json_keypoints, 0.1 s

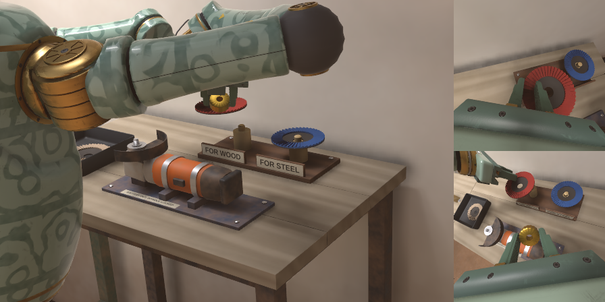R 478 -166 212, 48 39 -79, 53 -84 -9, 39. L 671 2 141, 52 -31 -79, -50 -86 1, 22. Base. Camera -576 -980 645, 74 56 -38, 58 -81 -7
{"right": {"points": [420.3, -212.1, 305.8, 462.8, -140.9, 214.3, 493.8, -190.4, 208.9]}, "left": {"points": [608.1, 40.0, 236.3, 660.4, -15.8, 141.5, 681.5, 20.5, 141.0]}, "base": [0.0, 0.0, 0.000]}

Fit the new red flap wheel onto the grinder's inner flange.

{"right": {"points": [419.8, -211.9, 306.3, 465.1, -145.0, 214.3, 490.7, -186.1, 209.8]}, "left": {"points": [569.3, 63.6, 241.4, 622.9, 11.7, 146.9, 633.8, 28.4, 146.0]}, "base": [-0.2, 0.1, 0.000]}
